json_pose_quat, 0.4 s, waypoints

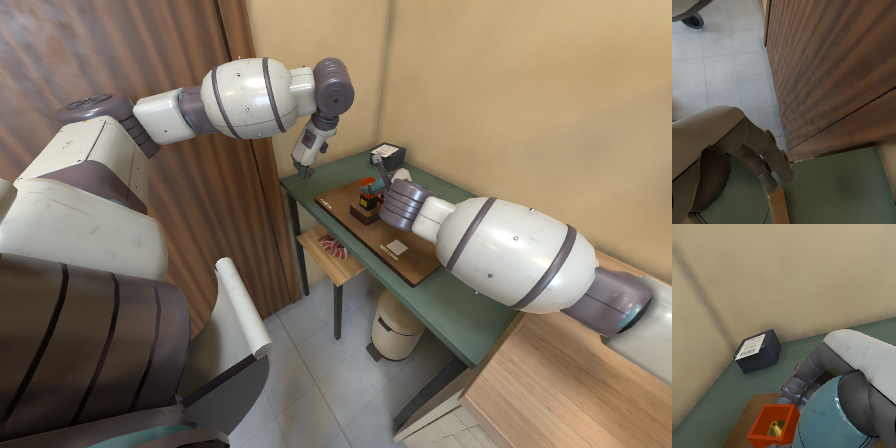R 617 460 120, 1 83 -56, 100 1 4, 33, tips 25 30 153, 30 83 154, 7 82 154. L 528 634 167, 55 50 -67, 77 1 63, 50, tips 21 -23 153, 34 -93 155, 9 -93 154. Base. Camera 187 65 477, 45 60 -66, 80 -60 0
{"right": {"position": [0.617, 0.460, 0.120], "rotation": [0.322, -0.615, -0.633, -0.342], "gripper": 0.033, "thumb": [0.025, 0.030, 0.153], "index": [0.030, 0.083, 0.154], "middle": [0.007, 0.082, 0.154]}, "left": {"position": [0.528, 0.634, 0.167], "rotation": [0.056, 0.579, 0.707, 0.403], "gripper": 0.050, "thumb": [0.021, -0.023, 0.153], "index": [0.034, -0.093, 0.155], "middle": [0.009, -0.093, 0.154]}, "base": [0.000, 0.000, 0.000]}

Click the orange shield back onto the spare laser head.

{"right": {"position": [0.619, 0.462, 0.124], "rotation": [0.321, -0.621, -0.632, -0.335], "gripper": 0.018, "thumb": [0.025, 0.072, 0.137], "index": [0.029, 0.056, 0.144], "middle": [0.006, 0.067, 0.150]}, "left": {"position": [0.531, 0.636, 0.166], "rotation": [0.056, 0.579, 0.707, 0.402], "thumb": [0.021, -0.023, 0.154]}}
